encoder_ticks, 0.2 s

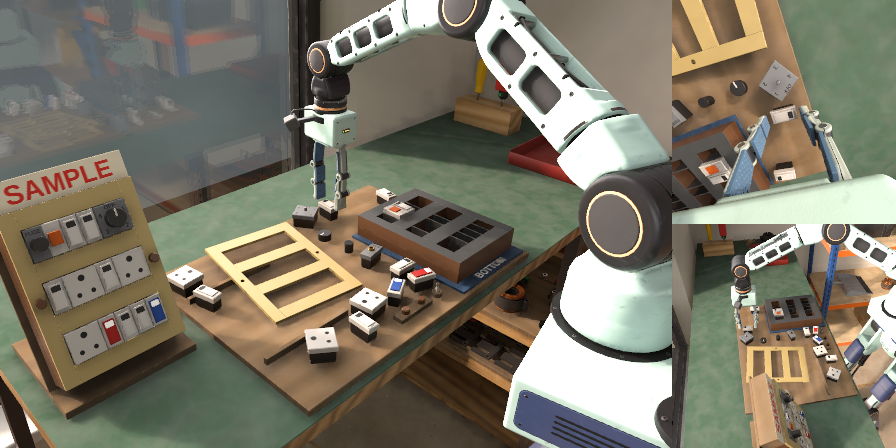R joints 30 57 15 62 -14 63 -89, 621 -245 66, -1 0 -100, 96 -28 -1, 55. Torso joints 385. Base. Camera -5 668 611, 48 -73 -49, -83 -56 2
2393,2696,2223,2757,1884,2763,1041,55,385,0,0,2048

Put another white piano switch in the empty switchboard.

2393,2702,2222,2759,1883,2753,1041,55,385,0,0,2048
